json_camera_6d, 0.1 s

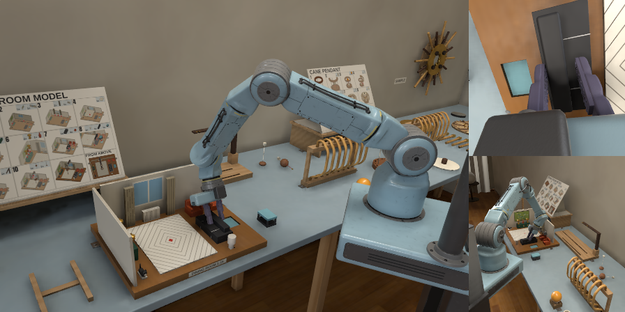R -45 187 1214, 21 98 1, -81 18 -56, 31. Base. Camera 702, 7 -91 -40
{"arm": {"position": [-0.045, 0.187, 1.214], "rotation": [0.545, -0.114, -0.831, -0.811, 0.181, -0.557], "gripper": 0.031}, "base": [0.000, 0.000, 0.000]}

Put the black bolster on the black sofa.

{"arm": {"position": [-0.043, 0.180, 1.215], "rotation": [0.545, -0.114, -0.831, -0.811, 0.181, -0.557], "gripper": 0.031}, "base": [0.000, 0.000, 0.000]}
